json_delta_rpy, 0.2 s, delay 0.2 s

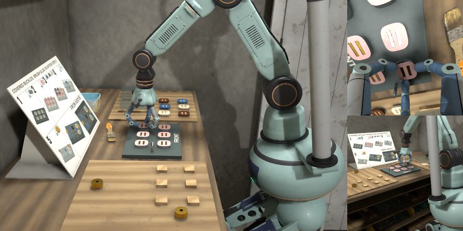R 433 -49 30, 0 0 -100, 70 -71 0, 40, tips 0 -27 133, 25 15 133, -24 15 133. Base. Camera 361 1170 539, -3 -93 -36, -100 2 3

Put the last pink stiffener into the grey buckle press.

{"arm": {"position": {"x": 0.1, "y": -0.1, "z": -1.8}, "rotation": {"roll": 0.2, "pitch": 0.0, "yaw": -0.2}, "grip": 0.18}}
